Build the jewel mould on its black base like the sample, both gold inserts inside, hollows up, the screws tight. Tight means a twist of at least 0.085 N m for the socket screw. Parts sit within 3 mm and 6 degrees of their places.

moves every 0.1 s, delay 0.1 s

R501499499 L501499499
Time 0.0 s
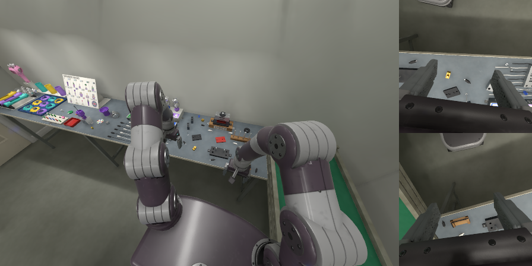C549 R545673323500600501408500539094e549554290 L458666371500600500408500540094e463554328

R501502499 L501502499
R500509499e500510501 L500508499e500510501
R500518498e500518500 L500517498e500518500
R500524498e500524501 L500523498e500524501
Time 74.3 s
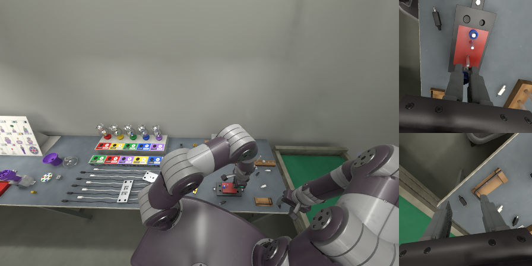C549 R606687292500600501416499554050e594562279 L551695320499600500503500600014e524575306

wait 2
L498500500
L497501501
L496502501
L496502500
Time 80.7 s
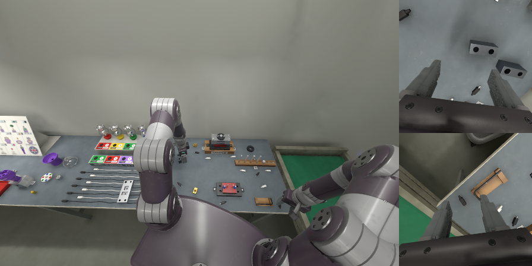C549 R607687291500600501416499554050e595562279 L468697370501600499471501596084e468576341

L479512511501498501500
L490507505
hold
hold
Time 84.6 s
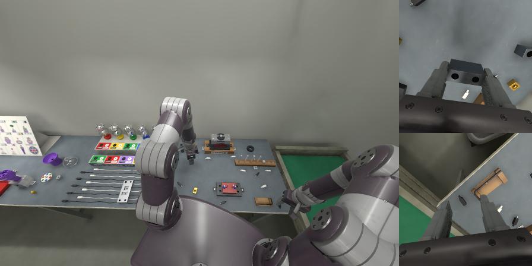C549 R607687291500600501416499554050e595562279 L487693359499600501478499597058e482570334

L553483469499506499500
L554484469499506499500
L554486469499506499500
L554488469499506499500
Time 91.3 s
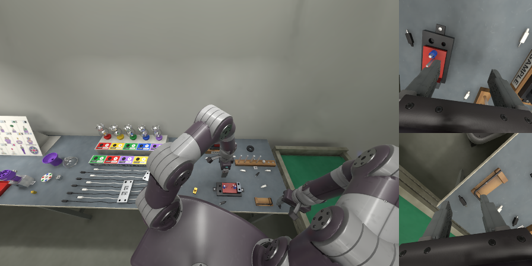C549 R607687291499600501416499554050e595562279 L528686345500600499495501600084e505567322

L447503542501495501500
L447505542501495501500
L447506542501496501500
L448508542501496501500
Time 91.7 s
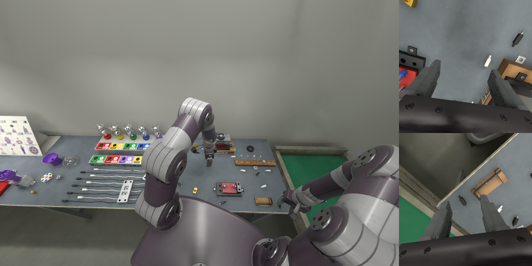C549 R607687291500600501416499554050e595562279 L509688360500600499489501599084e494569330

L448509541501496501500
L448510541501495501500
L448510541501495500500
L449512540501496500500
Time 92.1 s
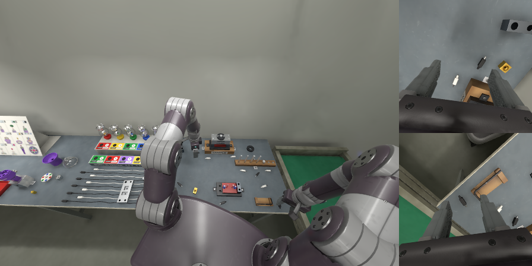C549 R607687291500600501416499554050e595561279 L486692379500600499482501598084e477577343

L453514538501496501500
L460515533501497501500
L472514522501498501500
L483511512
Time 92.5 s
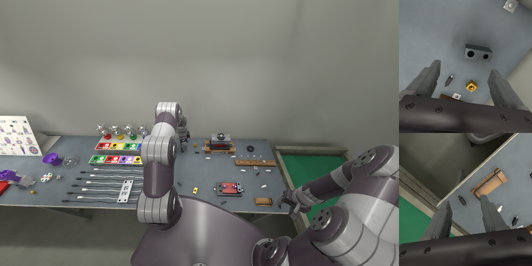C549 R607687291500600501416499554050e595561278 L468698393500600499477501597084e468588349

hold
L498501501
hold
hold
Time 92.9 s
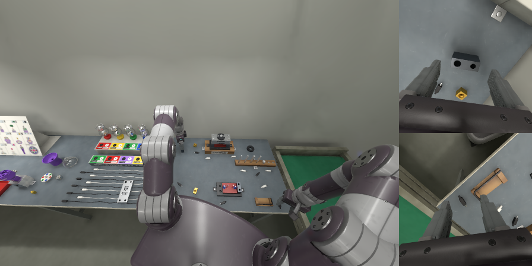C549 R607687291500600501416499554050e595561279 L465700396499600499477500597084e467590350

L500505499500499500488
L500512499
L500520499
L500523499
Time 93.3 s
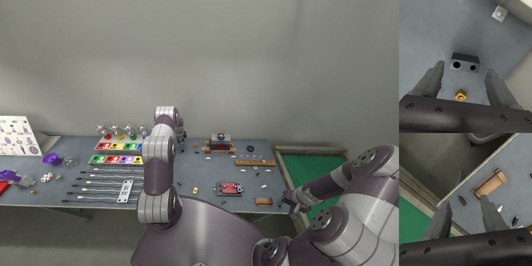C549 R607687291500600501416499554050e595561279 L465704396499600499476501597072e467594351

L500521499
L500514499501500500500
L500507499
hold
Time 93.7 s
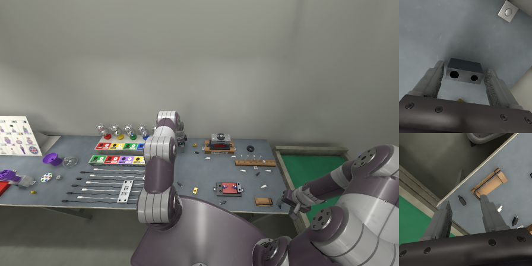C549 R607687291500600501416499554050e595561278 L465712395499600500476500597072e467599352

hold
hold
hold
L500499499500500500460
L500499499500500500460
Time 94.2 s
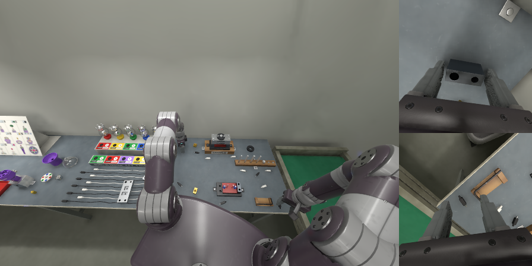C549 R607687291500600501416499554050e595561278 L465712396499600500476500597060e467599352

L500499499500500500460
L500499499500500500490
L500499499500500500490
L500499499500500500490
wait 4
L500492498
L502485496
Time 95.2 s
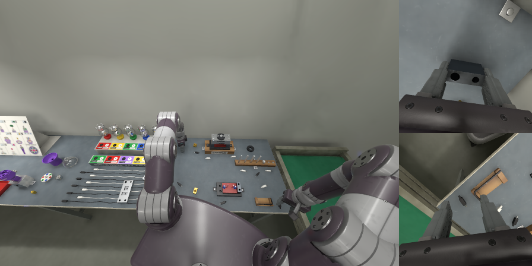C549 R607687291500600501416499554050e595561278 L465712395499600500476500597058e467599352

L509481489500501500500
L518481479500502500500
L528482467500504500500
L536482458500505500500
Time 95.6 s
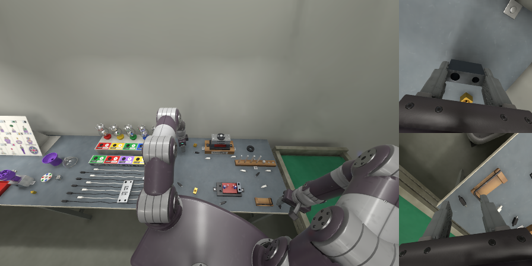C549 R607687291500600501416499554050e595561278 L469706391499600500477500597058e469591350

L539484452499505500500
L541485451499505500500
L541487451499505499500
L541488450499505499500
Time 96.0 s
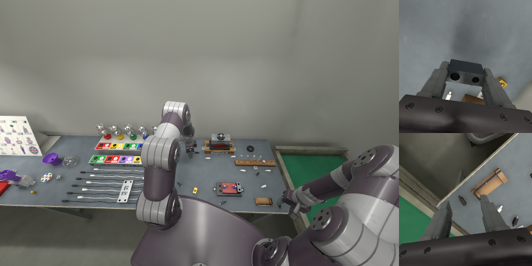C549 R607687291500600501416499554050e595561279 L487698371499600501485499599058e483577339

L541489450499505500500
L542490450499505500500
L542491450499506499500
L542492450499506499500
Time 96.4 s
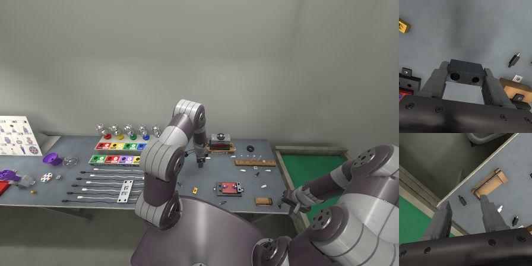C549 R607687291500600501416499554050e595562279 L502694353499600501491499600058e493571331

L542493450499505499500
L541495451499505499500
L538497454499505500500
L533501461499504500500
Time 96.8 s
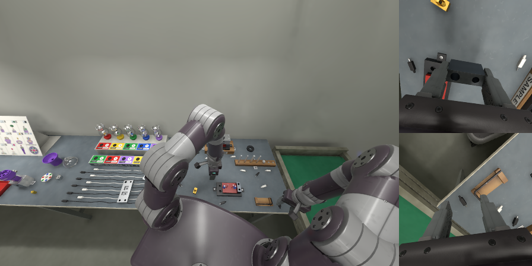C549 R606687291500600501416499554050e595562279 L521692331499600501500499600058e509567315

L523507473499503499500
L512513484
L504517493
L501517498
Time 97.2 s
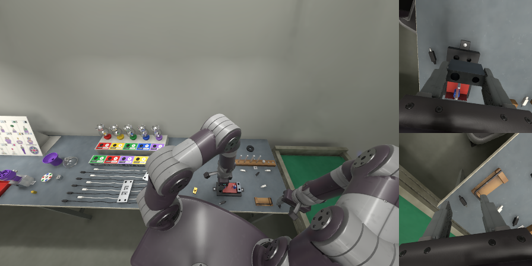C549 R606687292500600501416499554050e594562279 L530696322499600500504500600058e515571311

L499511500
hold
L499499499
hold
